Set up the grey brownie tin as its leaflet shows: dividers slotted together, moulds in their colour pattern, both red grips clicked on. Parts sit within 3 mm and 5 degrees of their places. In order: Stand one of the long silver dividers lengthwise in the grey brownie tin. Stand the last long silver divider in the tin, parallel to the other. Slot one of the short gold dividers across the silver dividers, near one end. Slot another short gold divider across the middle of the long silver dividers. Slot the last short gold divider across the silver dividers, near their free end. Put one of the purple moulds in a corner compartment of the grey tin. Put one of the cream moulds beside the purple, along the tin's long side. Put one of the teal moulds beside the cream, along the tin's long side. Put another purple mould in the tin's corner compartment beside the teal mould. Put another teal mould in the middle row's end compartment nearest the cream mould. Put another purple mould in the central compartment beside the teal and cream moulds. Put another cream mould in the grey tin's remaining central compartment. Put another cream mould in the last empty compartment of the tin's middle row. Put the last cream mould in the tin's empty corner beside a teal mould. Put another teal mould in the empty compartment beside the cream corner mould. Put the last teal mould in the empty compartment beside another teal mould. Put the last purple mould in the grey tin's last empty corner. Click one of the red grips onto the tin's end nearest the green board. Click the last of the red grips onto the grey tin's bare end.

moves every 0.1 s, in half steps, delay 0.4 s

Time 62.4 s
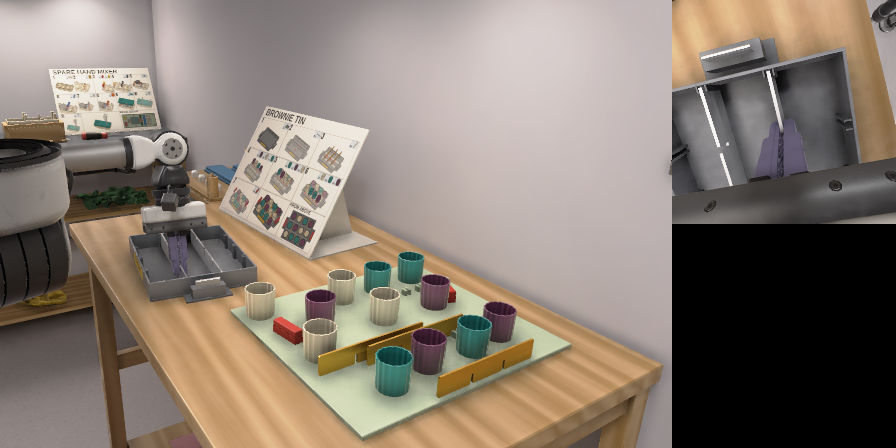C519 R429616499510598481411500455003e354560452

hold
R500500500500500500511
hold
hold
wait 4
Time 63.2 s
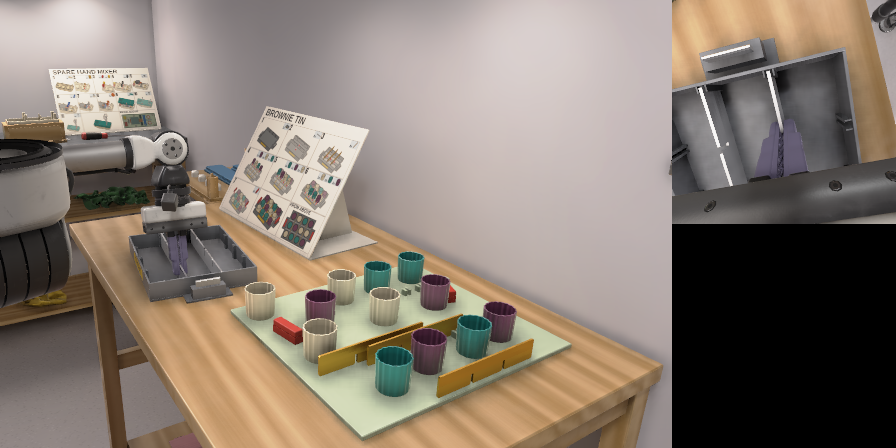C519 R429616499510598481411500455002e354560452

hold
R500478500
R502452498
R511426495500496502500
R526414485500490502500
R555432469500480504500
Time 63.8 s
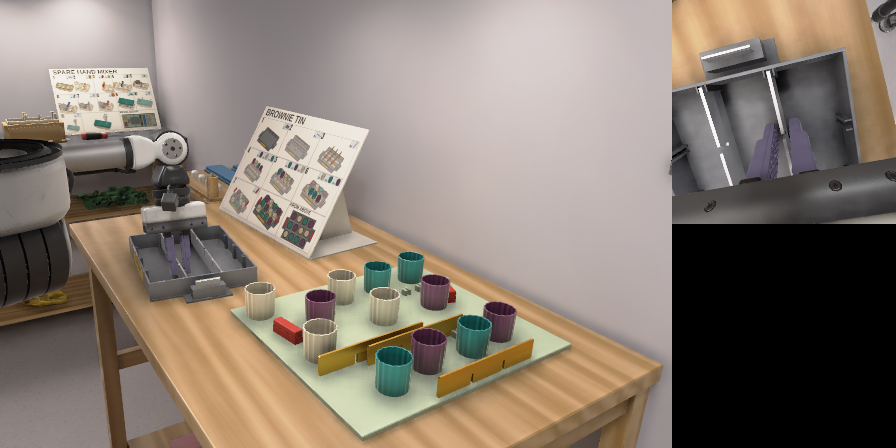C519 R429615499510598481410500455013e354559452

R579462452499470508500
R594486444499464508500
R598496442501462508500
R596500442501464508500
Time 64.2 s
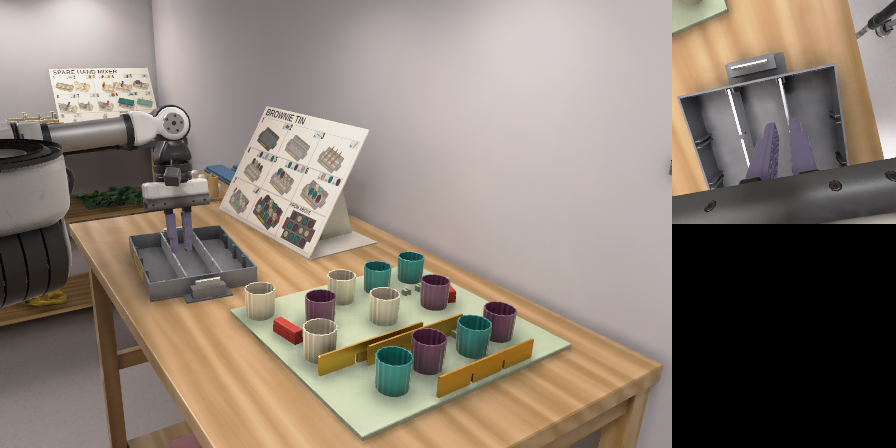C519 R433600496510598482413500451013e356550454

R596500442501464506503
R598500442501462506500
R598500442501462506500
R598500442501462506500
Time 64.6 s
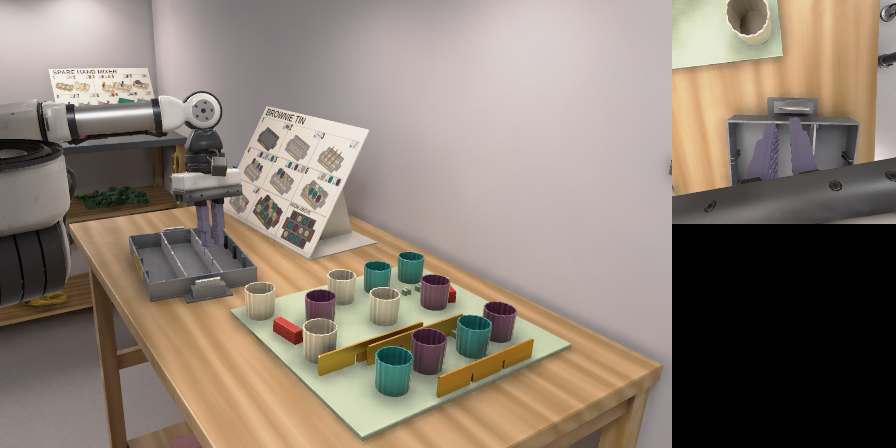C519 R453597485508599485429495430013e367544461

R596500442503462506500
R596500442503462506500
R596500442503462506504
R596502444502462504500e602482514
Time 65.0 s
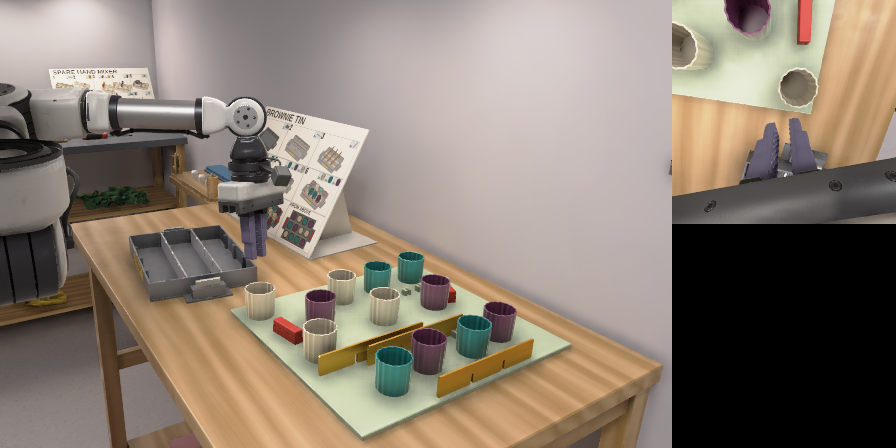C519 R473597472506599487451492413013e383537468

R596500444502462504500e604500513
R596500442502462504500e608506509
R598500442502462504500e611518505
R598502442504464503500e614512494
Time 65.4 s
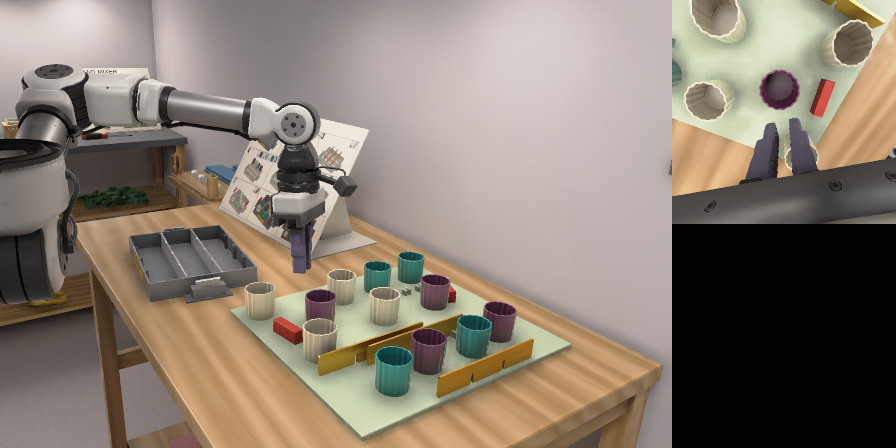C519 R494597460504599491477492403017e405531471

R598500442504464503500e611500483
R596500444504462503500
R596500444502462502500
R596500444504462502500
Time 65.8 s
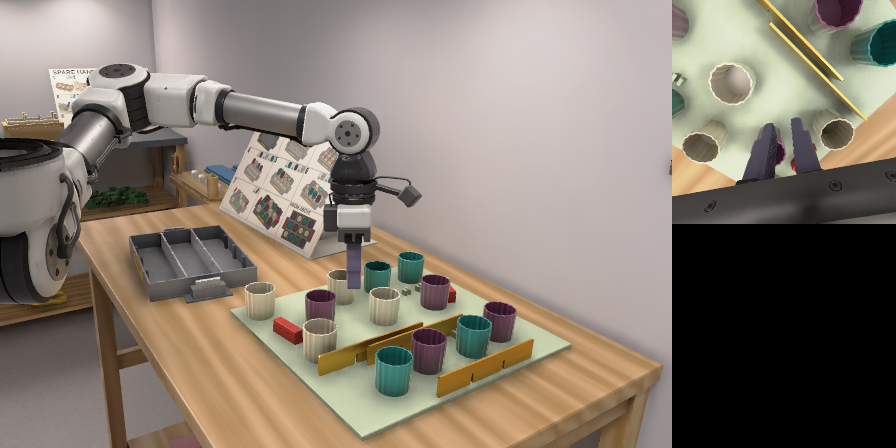C519 R515597448503600494505493400017e429533472

R594502444504462502503
R590508447504466502500
R581516452504470500500
R556526467504478500500
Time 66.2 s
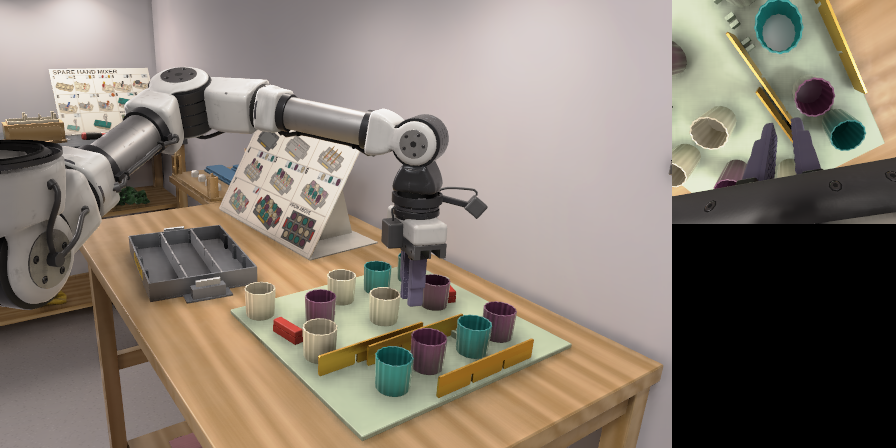C519 R535597435501600496532496405017e452532465

R532530482502486500500
R513520494
R504508500
hold
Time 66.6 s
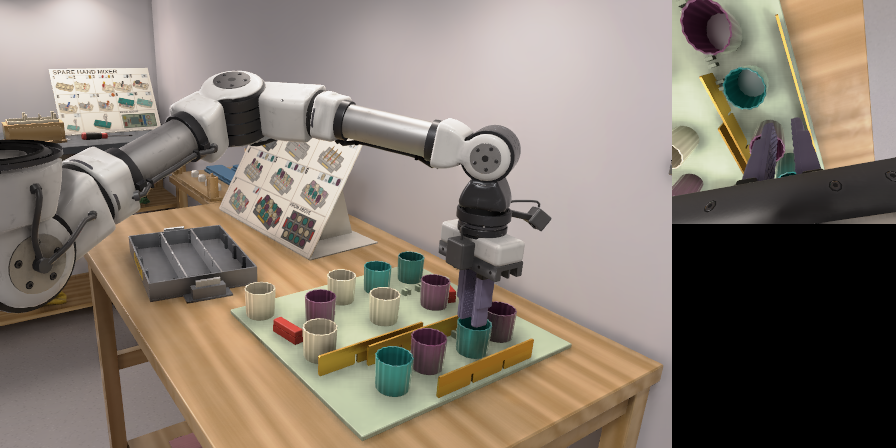C519 R553600424500600500554500416020e470534454

hold
hold
hold
R500516500
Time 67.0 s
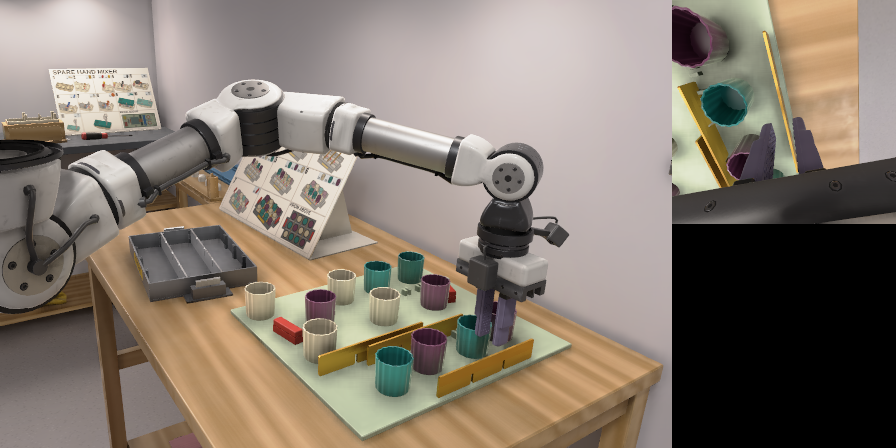C519 R556603423500600500557500418020e472535453

R500532500500502500500
R500544500
R500544500500502500500
R500538500
R500528500500500500480
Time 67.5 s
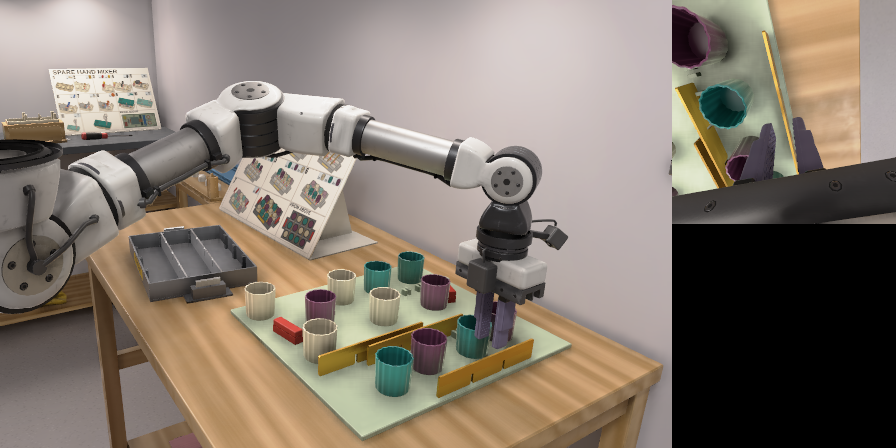C519 R556606423500600500557500418020e472537454

R500516500
hold
R500502500
hold
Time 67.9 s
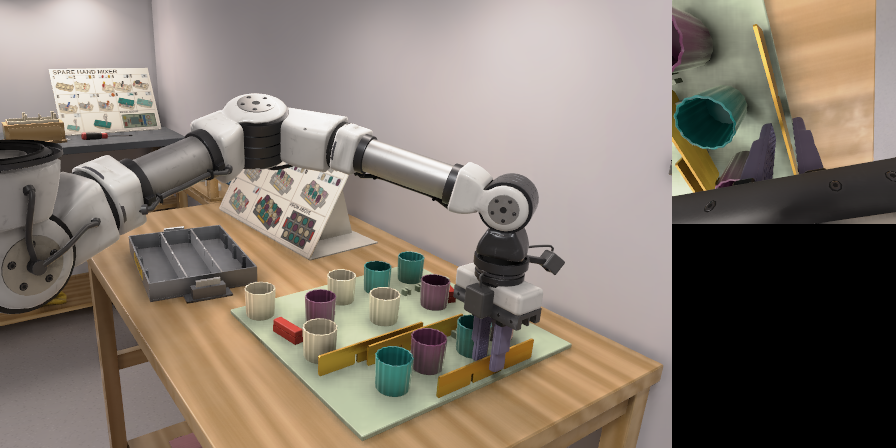C519 R556614423500600500556500417020e473540454

hold
hold
hold
hold
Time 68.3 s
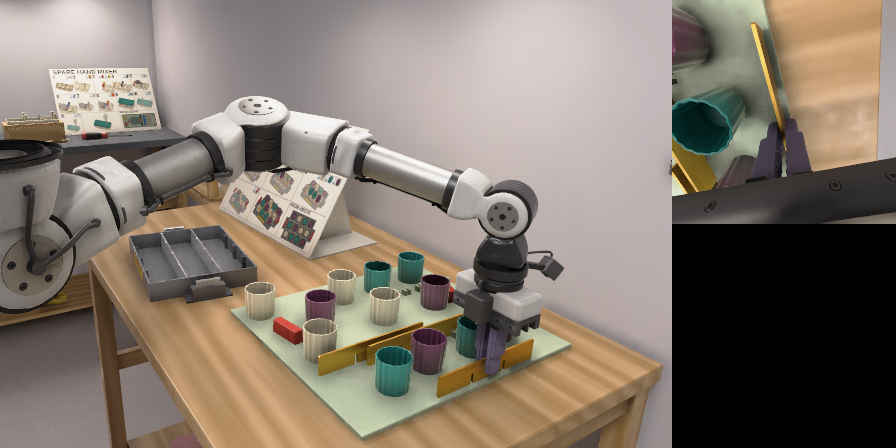C519 R556615423500600500556500417003e473541454

R500478500
R500454500
R500434500
R496426502
R480428517
R458440533500502500500
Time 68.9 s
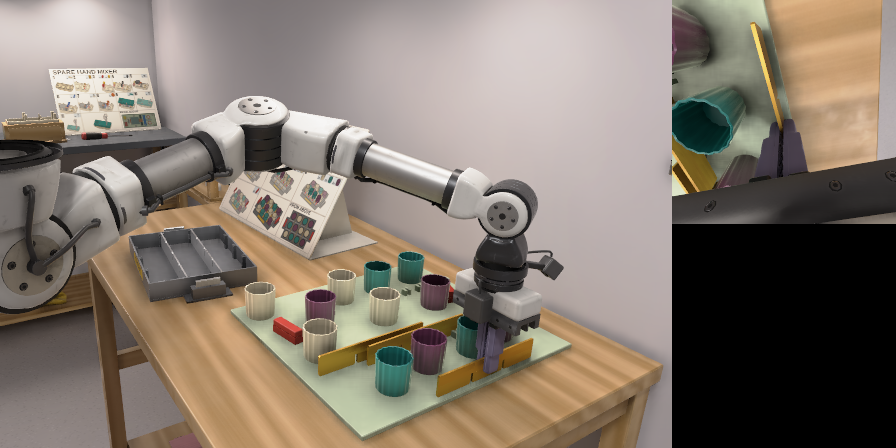C519 R556612423500600500556500417002e473539454

R436460552e433496546
R423480562498502502500e422510554
R416494571498502502500e412506551
R412498571498502502500
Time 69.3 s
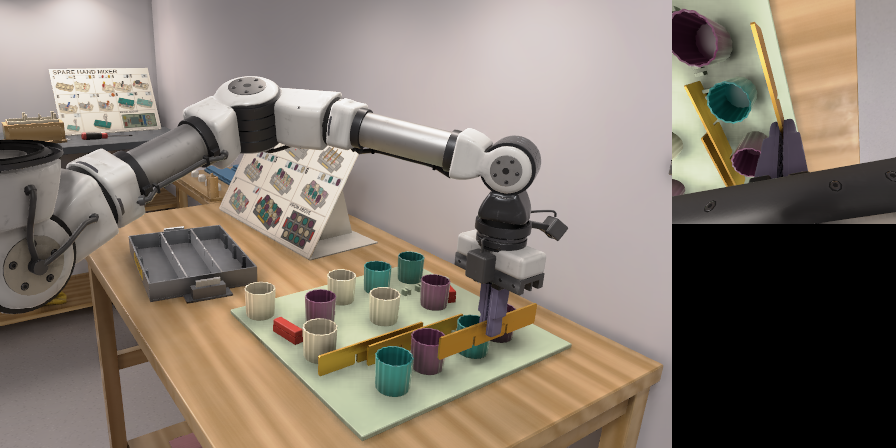C519 R553598425500600500556500417002e467531456

R410498571498502502500
R410500571500502502500
R410500571500504502500
R410500571
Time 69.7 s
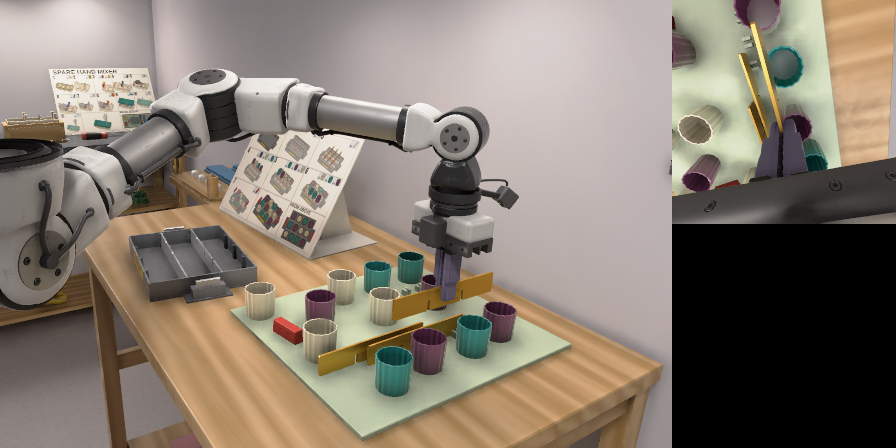C519 R537593439500600500554500416002e448532467

R410498571498502502500
R410498571498502502500
R412500573498502502500
R412500573500502502500
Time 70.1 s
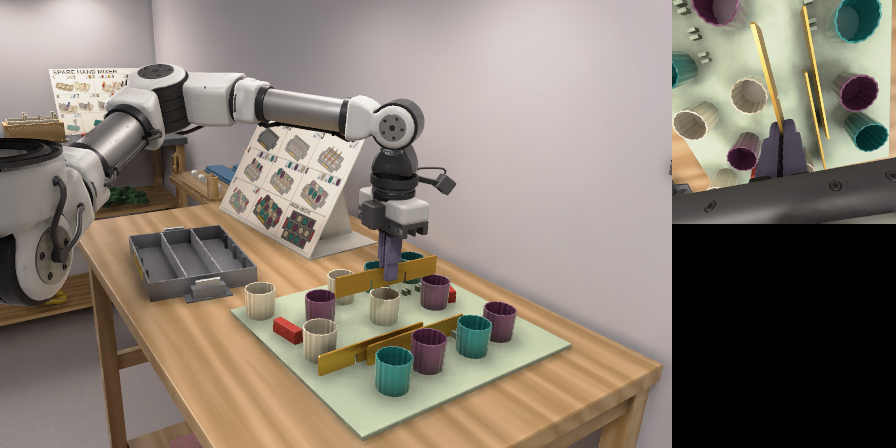C519 R517593454499600500552500415002e427531472

R412498571500502502500
R410498571500504502500
R410500571
R410500573500502502500
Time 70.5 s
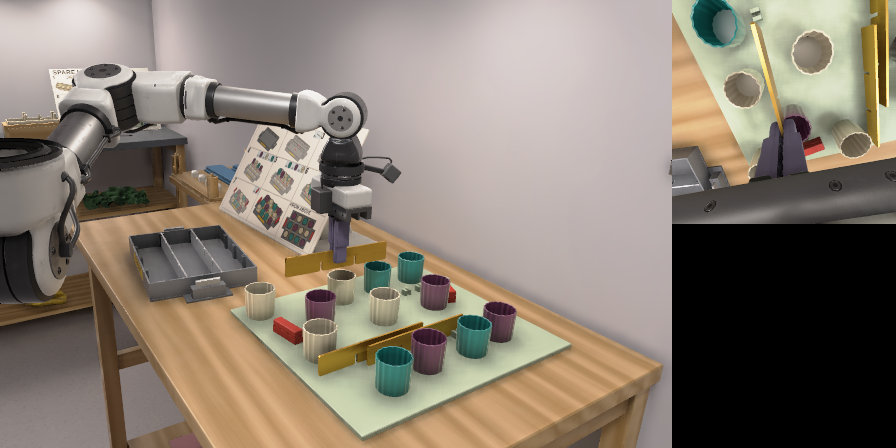C519 R498593469499600499551499414002e407532472

R412500573500502502500
R412500573500502502500e442516483
R410500571500502502500
R410498571500502502500
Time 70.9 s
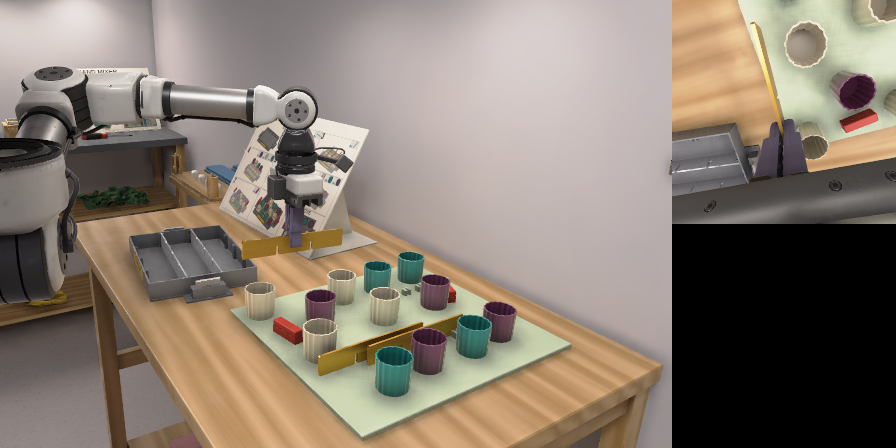C519 R479593485498600499549500413002e390534469

R410498571500504502500
R410500571
R410500573500502502500e472496483
R412500573500502502500e480492486
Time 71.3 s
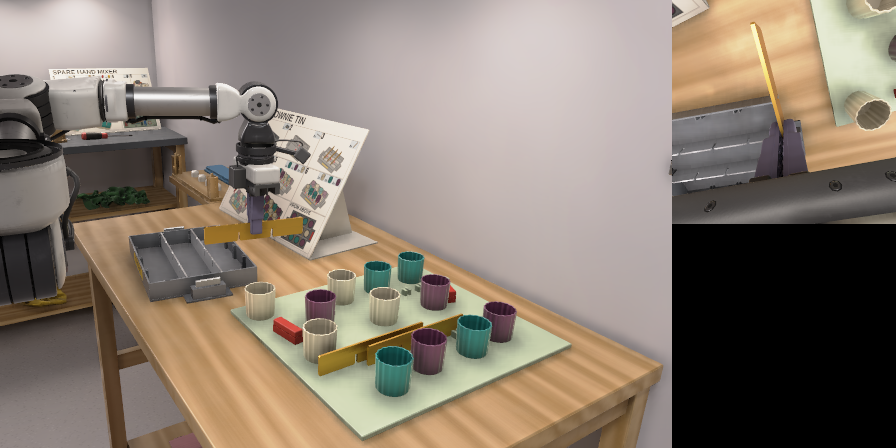C519 R460593500497600498548500412002e378537465

R414500571500502502500e483504490
R415508567500502502500e485514496
R427528559500502502500
R443544547
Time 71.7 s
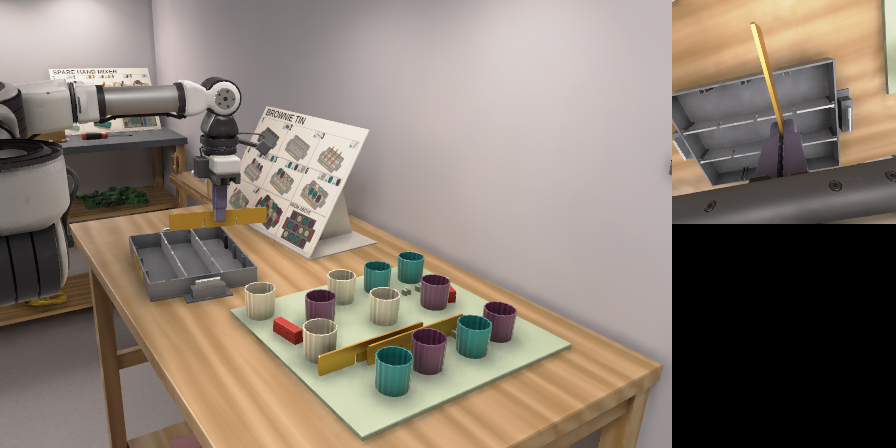C519 R441593515496600498546500411002e372537462

R465550528
R485544512
R496526502
R500508500500502500500
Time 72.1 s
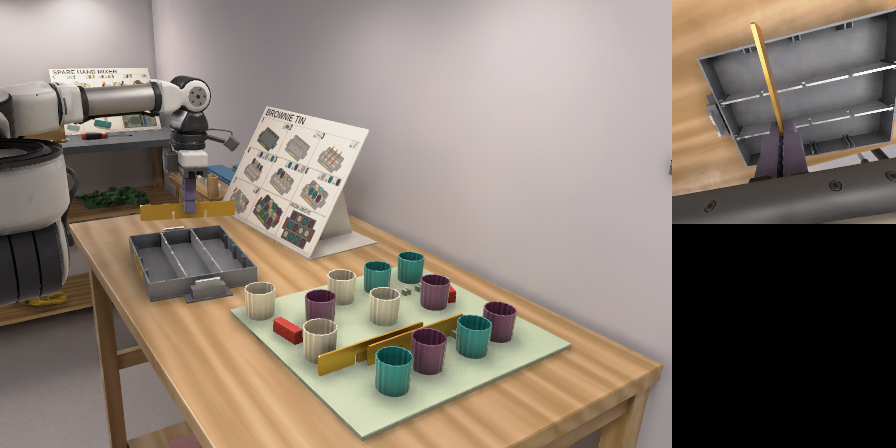C519 R425597529495600497545500411002e369542462

R500500500
hold
hold
R502502500
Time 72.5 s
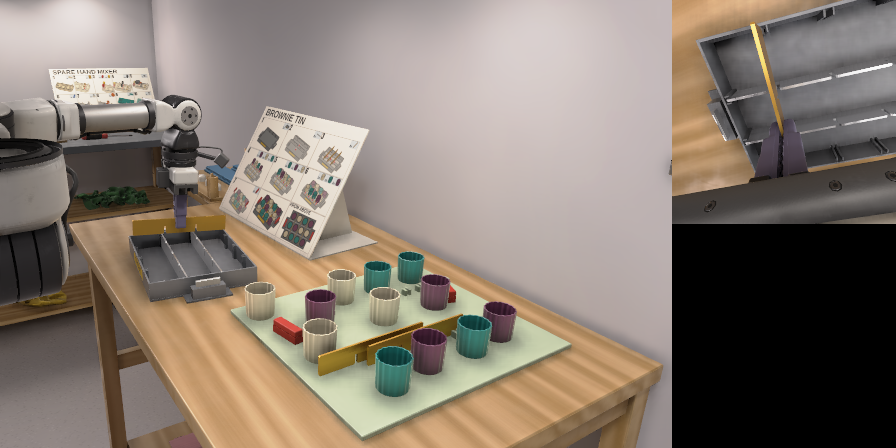C519 R421604531495600498545500411002e369545462

R502506498
R502510498
R500512500
R500512500
R500512500
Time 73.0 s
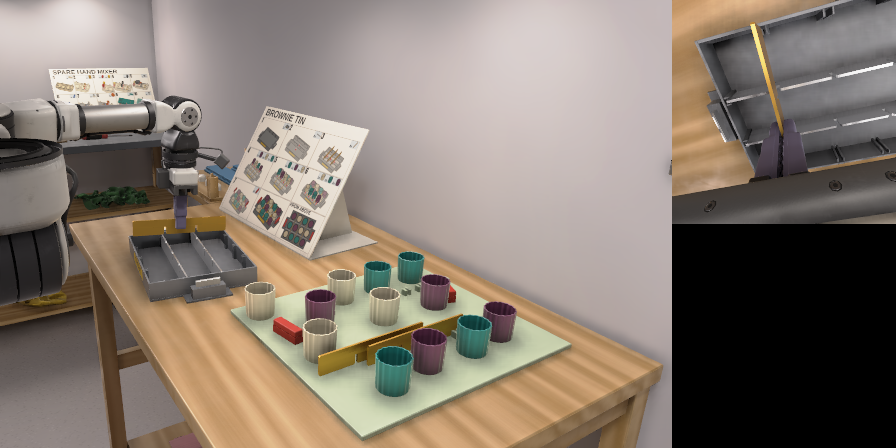C519 R421605531495600498544500410002e369545462

R500512500
R500508500
R502504502
R504504502500500498500
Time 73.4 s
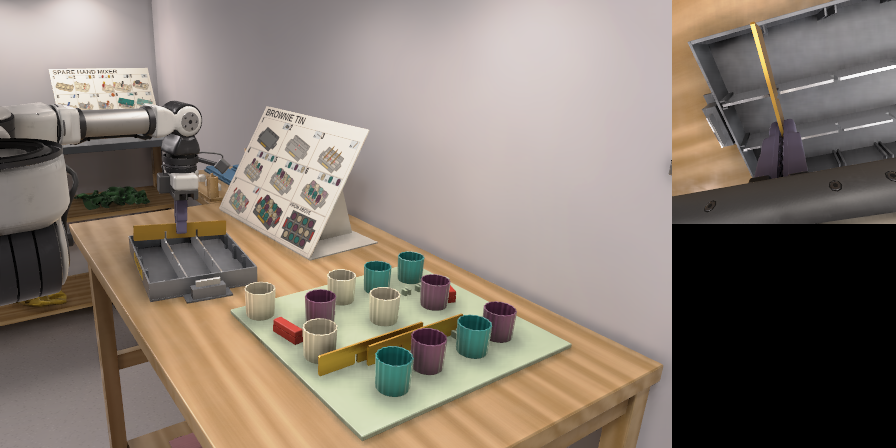C519 R422607531495600498544500410002e368546462

R502508500502500496500
R500512500502500496500
R500512500502500496500
R500512500502500496500
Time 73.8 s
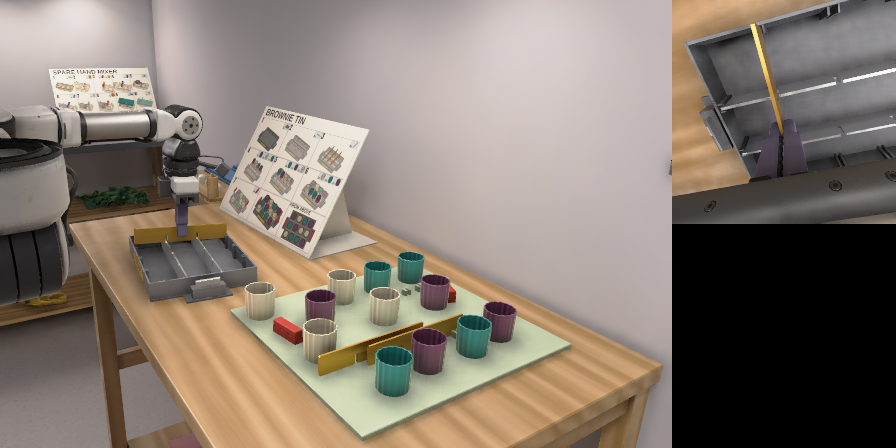C519 R422609531496600498544500410002e369547462

R500510498502500496500
R500510498
R500512500
R500512500
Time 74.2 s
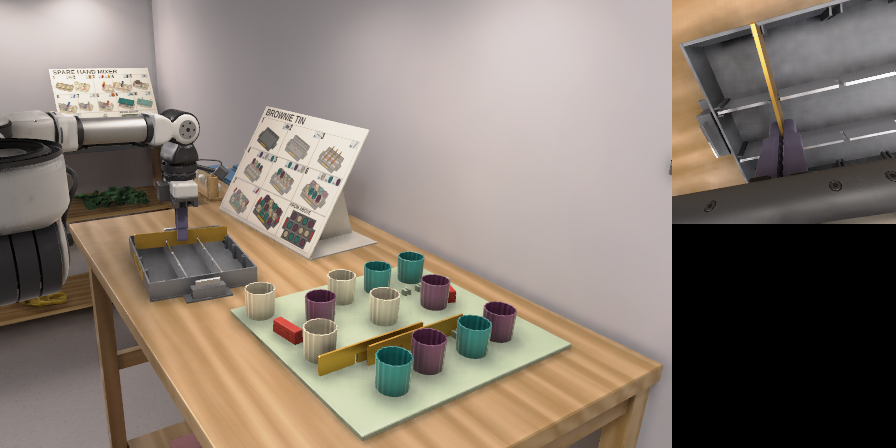C519 R422611531499600499544500410002e367549462

R500512500
R500512500
R500512500
R500512500
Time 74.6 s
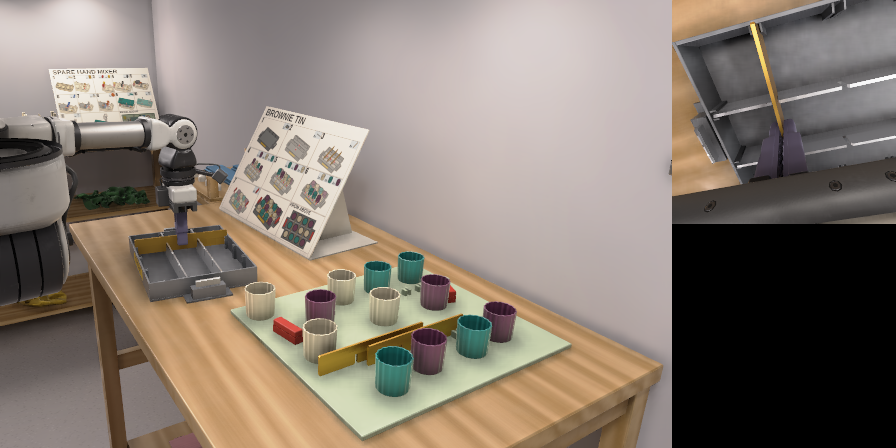C519 R422614531500600499544499410002e366550461

R500510500
R500510498500500500500
R500500500500500500500
hold
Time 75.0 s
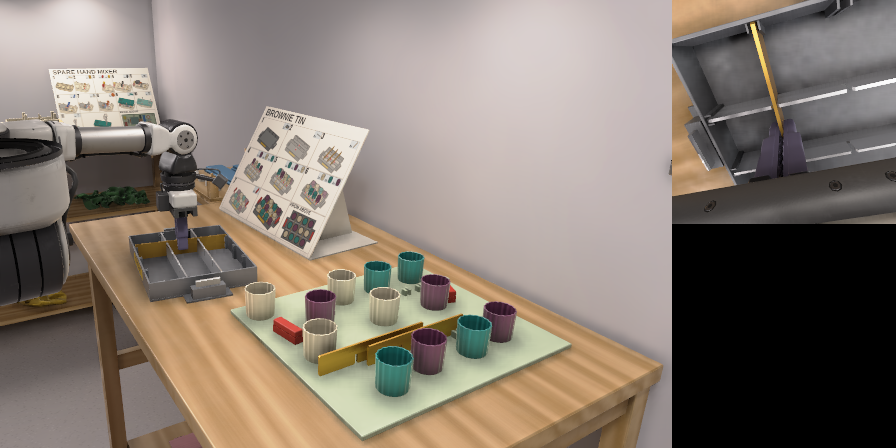C519 R422616531500600499544499410002e366552461

hold
hold
hold
hold
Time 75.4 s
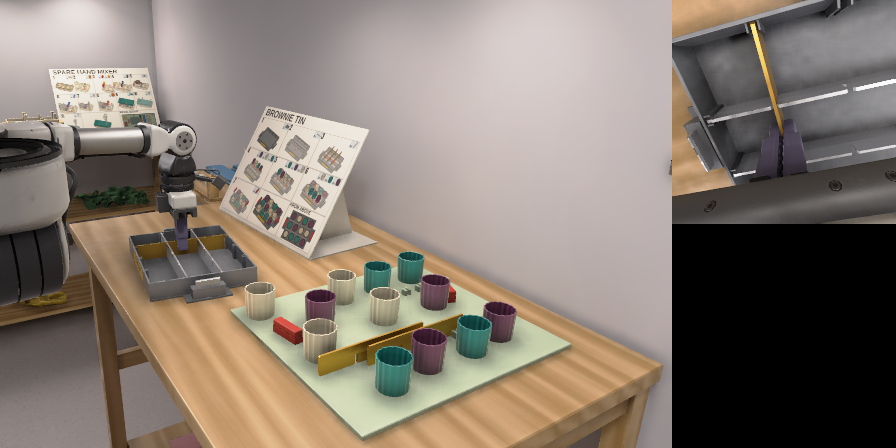C519 R422616531501600500544499410002e366552461

R500500500500500500511
hold
hold
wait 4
R500478500
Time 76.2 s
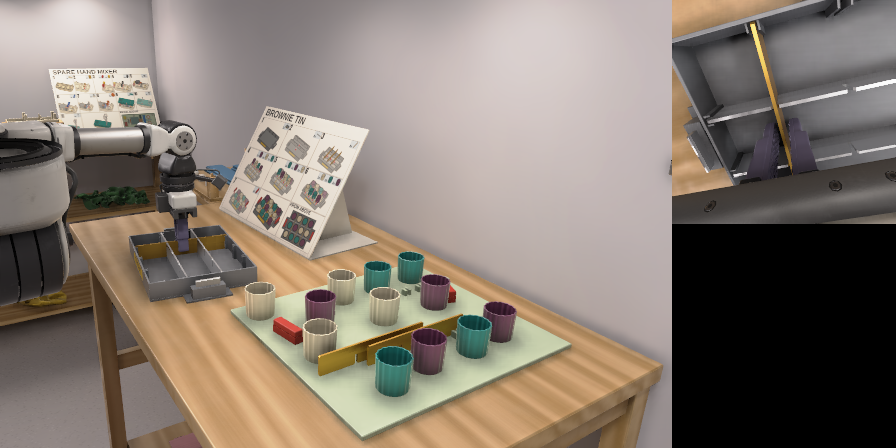C519 R422616531501600500544499410013e366552461

R502454498
R509426493
R524414483
R552430467500498500500
R578460448500496500500
R591484439
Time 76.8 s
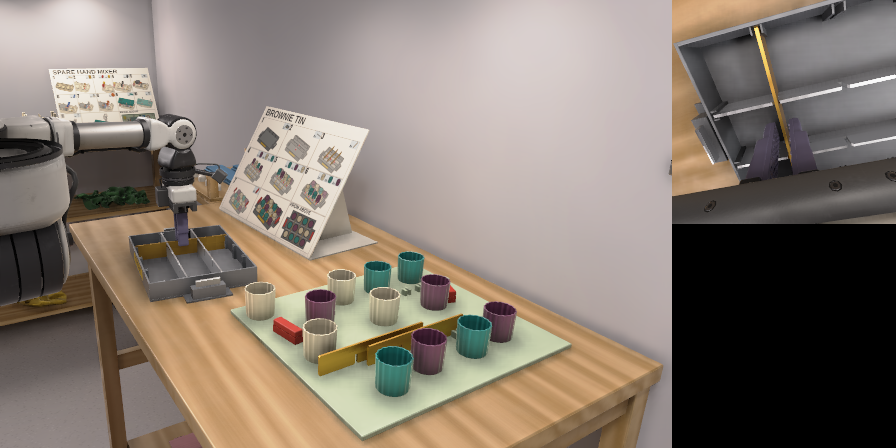C519 R422610531501600500544500410013e366547461

R593496436498498500500
R593500436498496500500
R595500436
R595500436500496498500
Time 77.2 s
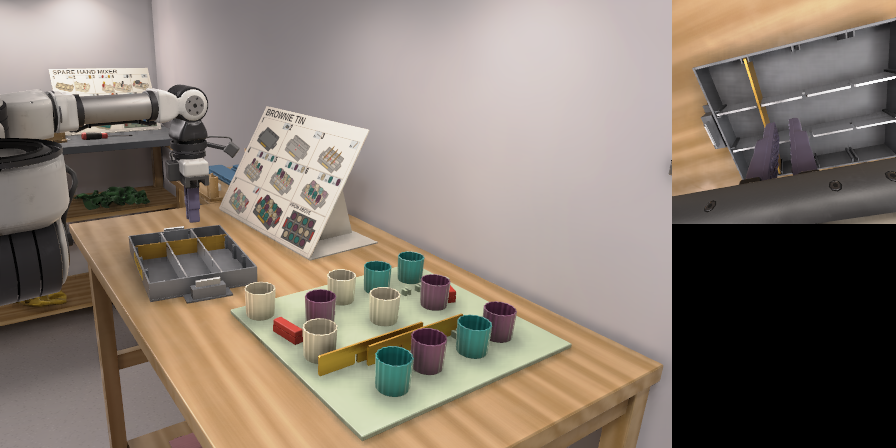C519 R435597523500600500546500411013e369540461

R595500438
R593500438500498500500
R593500436500498500500
R593500436500496500500
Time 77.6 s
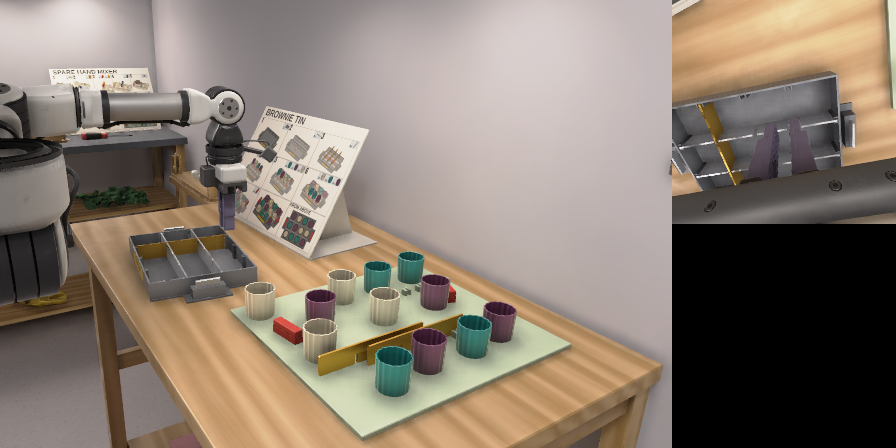C519 R455597509500600500547500412013e377538465

R595500436
R595502436500496498500
R593502438
R591500439500498500500
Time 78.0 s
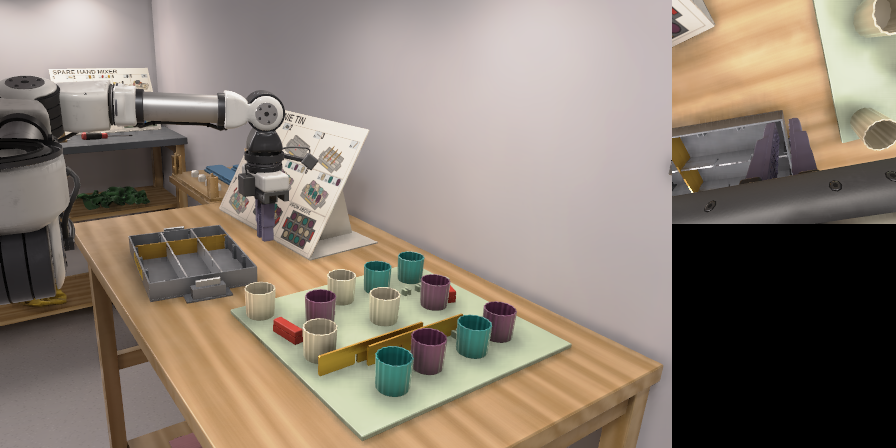C519 R474597496500600500549500413013e390536470

R593498438500496500500
R595500436
R595500436
R593500436500498498500
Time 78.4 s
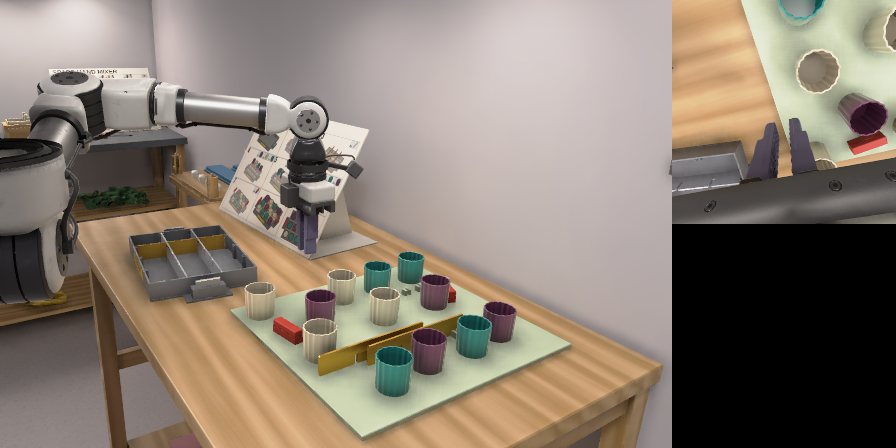C519 R494597483500600500552500414013e407535473

R593500436500496498500
R593500438500496500500
R593502438500496500500
R588508441
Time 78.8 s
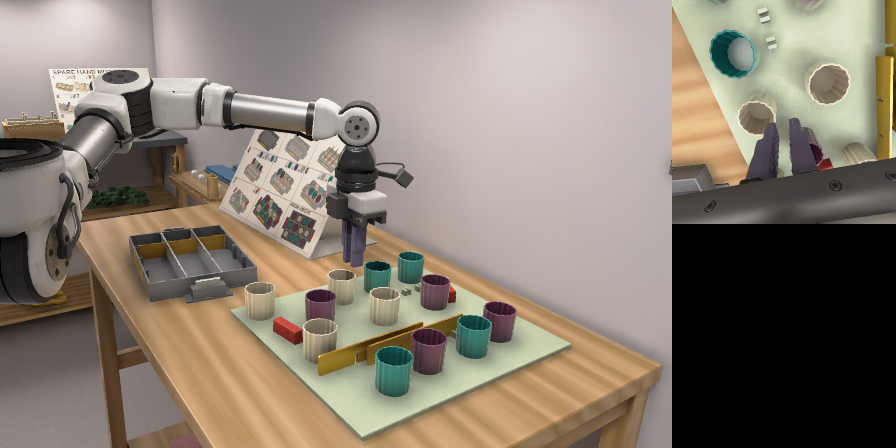C519 R515597469500600500553500415013e427534473

R578516446
R554526463500498498500
R532530480
R511520493
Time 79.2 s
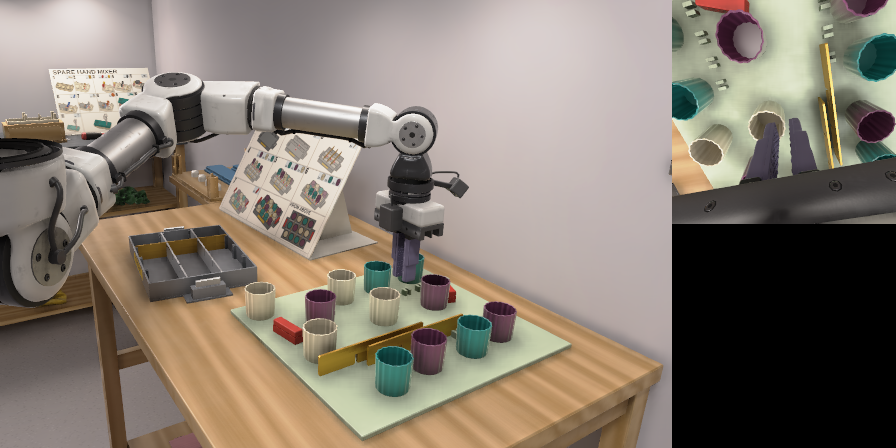C519 R534597456500600500556500417013e448535468

R504506498
R500500500
hold
R500504500
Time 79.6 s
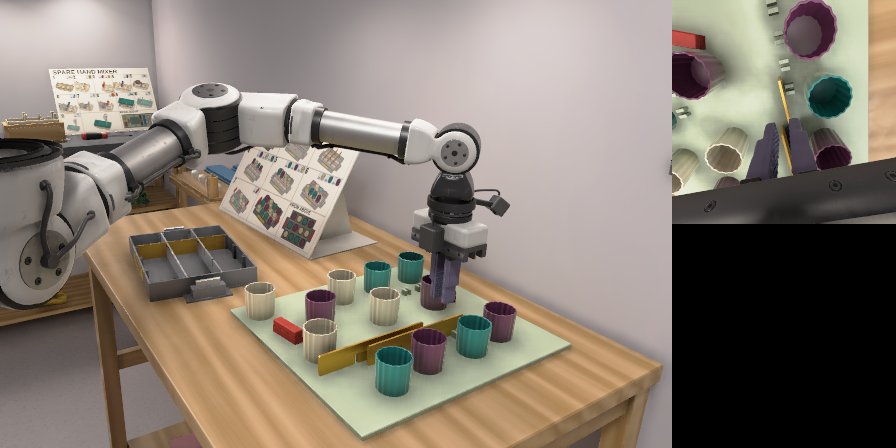C519 R545603449500600499557499418013e456538465

R500516500
R498532500
R500542500
R500544500
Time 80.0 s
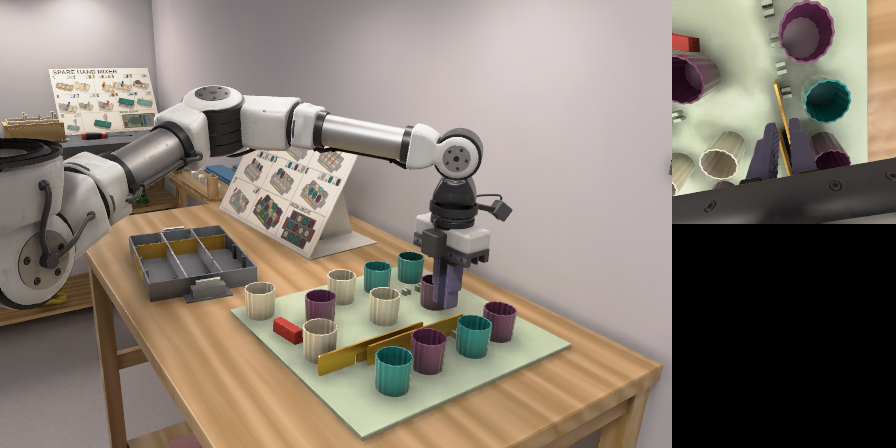C519 R545603449501600499557499418013e456538465

R500536500
R500526500500500500487
R498516500
R500508500
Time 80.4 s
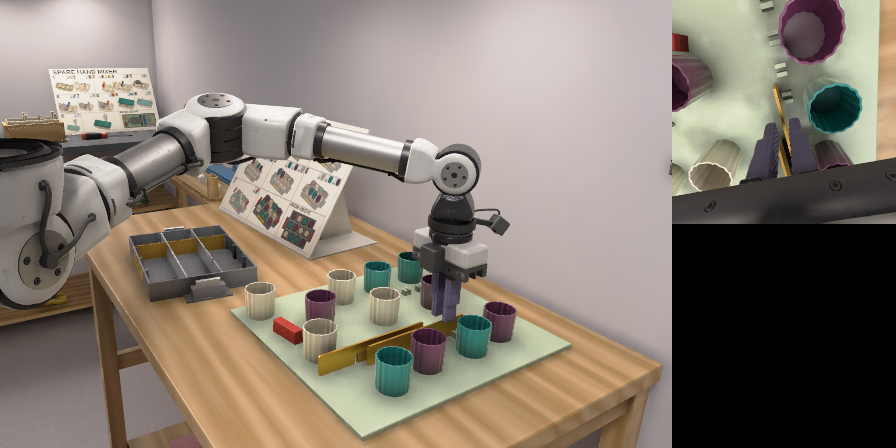C519 R545611449500600499557499418013e456542466

R500502500
hold
hold
hold
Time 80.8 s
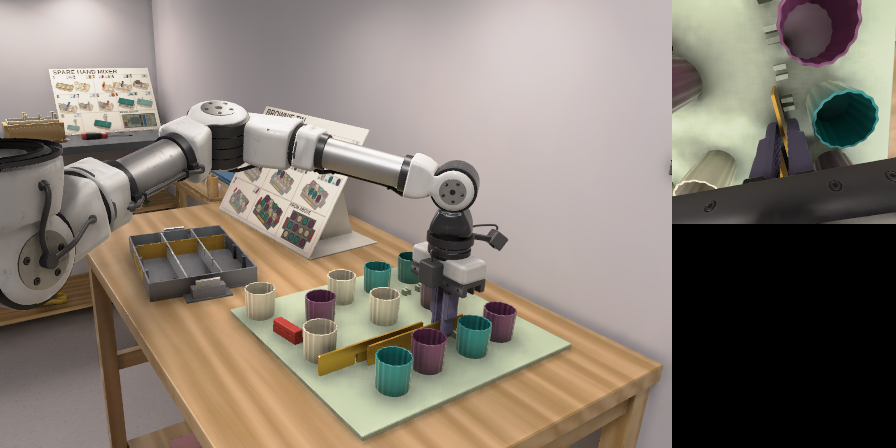C519 R544615449500600499557499418003e457544466

hold
R500480500
R500458500
R500438500
R498430502
R483430512
R463438527500502500500
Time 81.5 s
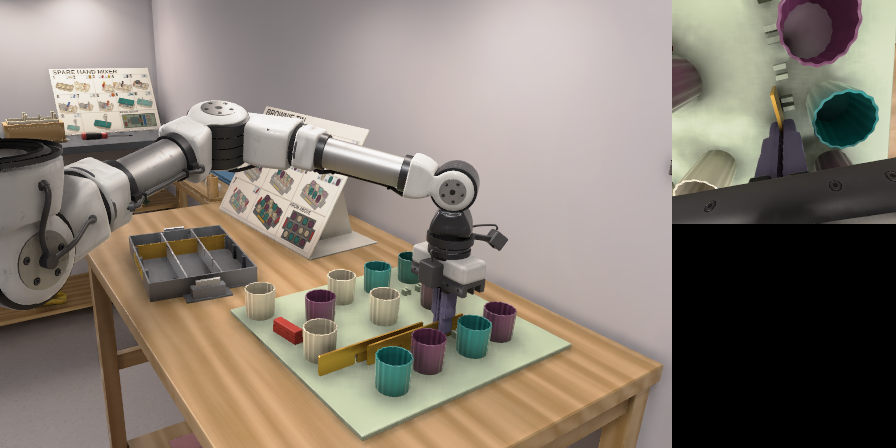C519 R545612449501600499557499418002e456542466

R441456541
R426474553500504500500
R417490561
R413496563500504500500e408502523
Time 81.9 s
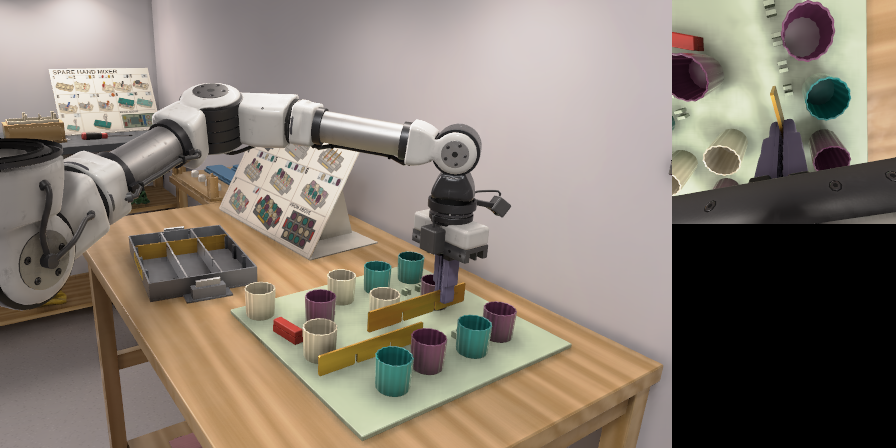C519 R542598450501600500556499417002e451535466

R411498563e406506520
R411498563500504500500
R411498563
R411500563500504500500
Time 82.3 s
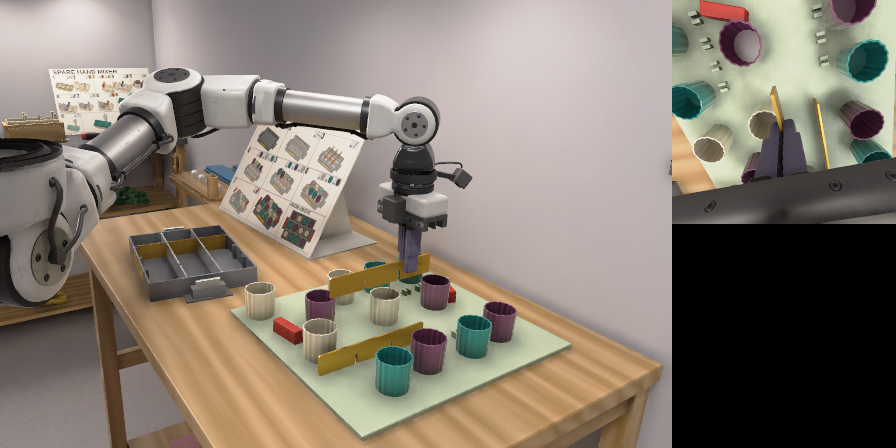C519 R526593462501600500554499416002e433533471

R411498563
R411498563502504500500
R411498563
R411498565500504500500
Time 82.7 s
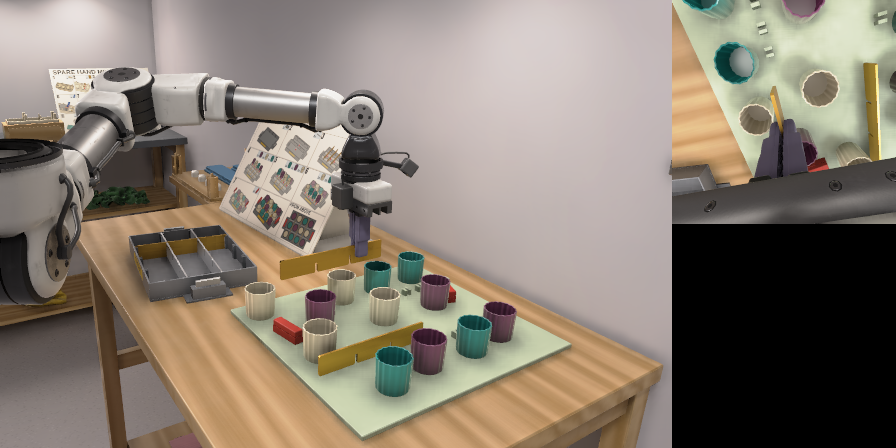C519 R507593475502600500552499415002e413533473

R411498565500504500500
R411498563
R411498563502502498500
R411498565502504498500
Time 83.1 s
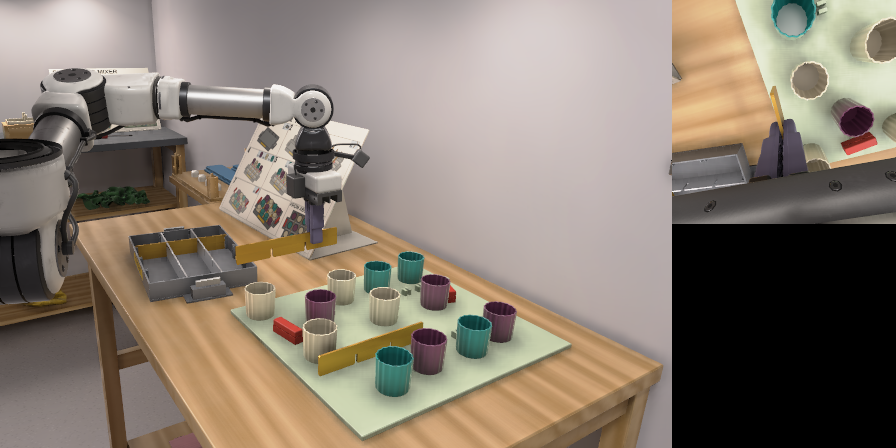C519 R488592489503600501550500413002e396535471

R411500565500504500500
R411500563500504500500
R413504561
R418512558502502500500
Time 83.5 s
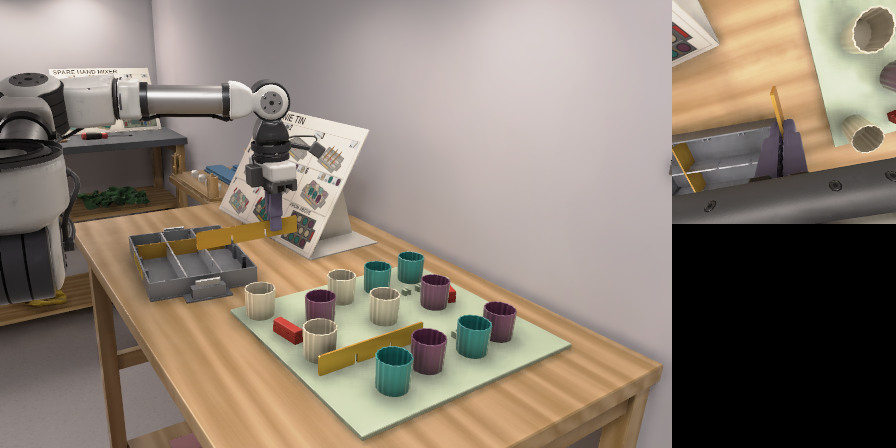C519 R469592503505600502548499412002e382537467

R432530551
R446546539500502500500
R468548522500502500500
R485542510
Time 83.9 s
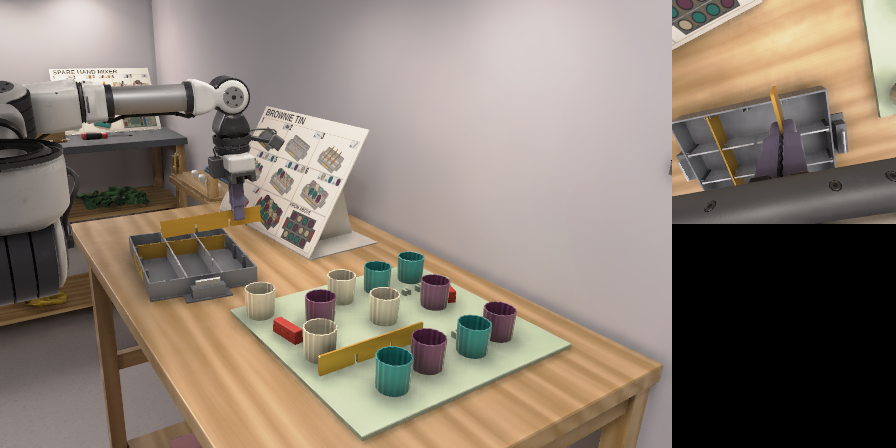C519 R450592516505600502545499411002e373540463

R496524502
hold
hold
hold
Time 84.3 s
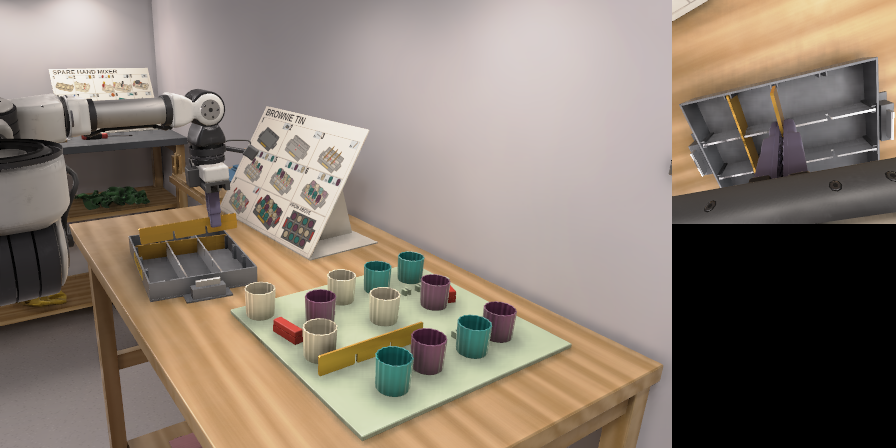C519 R441601523506600502544499410002e370545463

R500502500
R500508500
R500510500
R502512500
R502512500
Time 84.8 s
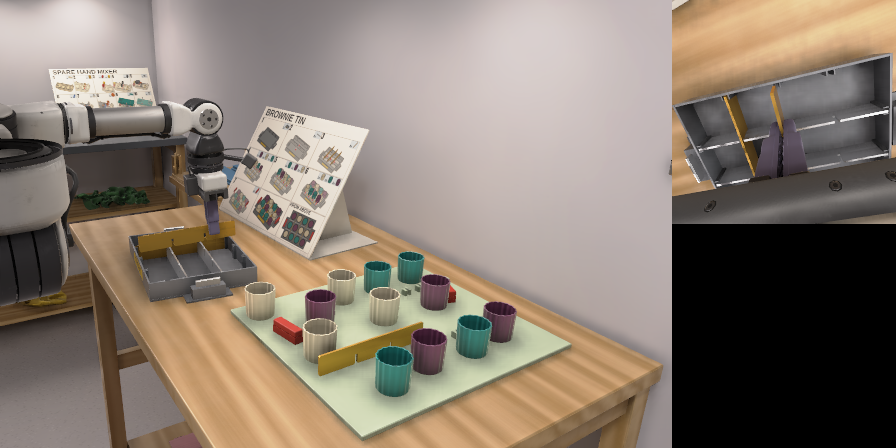C519 R441604523505600502544499410002e369546463

R500512500
R498510500
R498506498
R498504498
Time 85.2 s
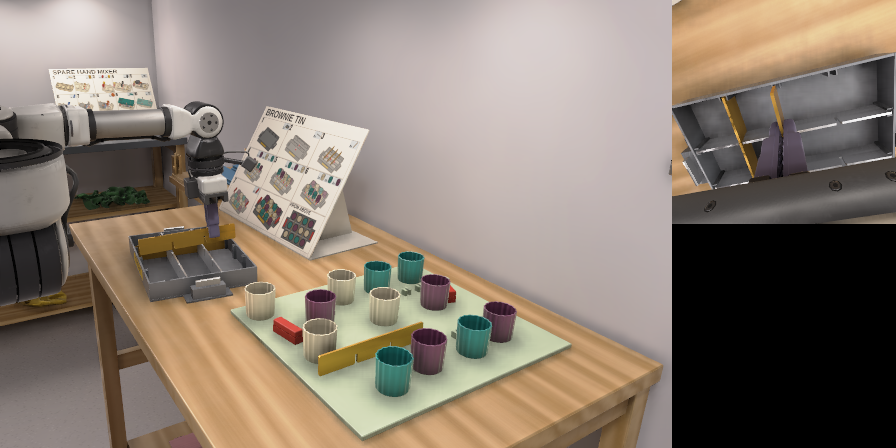C519 R441606523505600502544499410002e369547463

R498506498500500502500
R498510500498500504500
R500512500498500504500
R500512500498500504500
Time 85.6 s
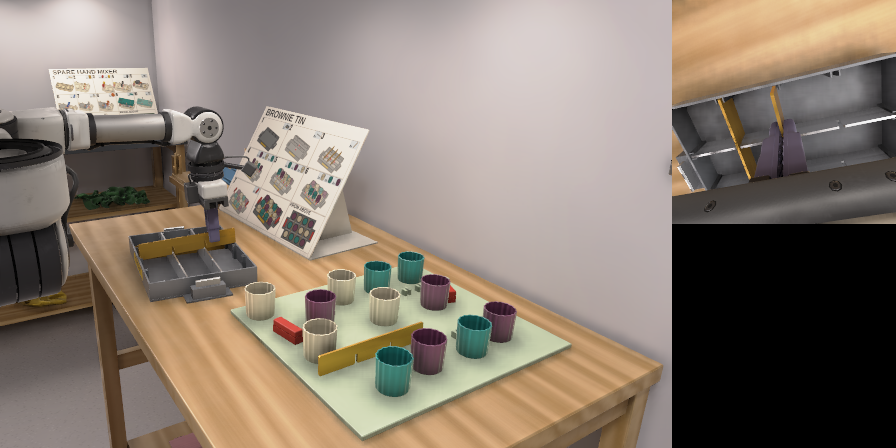C519 R440608523505600502544499410002e369548463

R500510500
R500510500498500504500
R500512500
R500512500
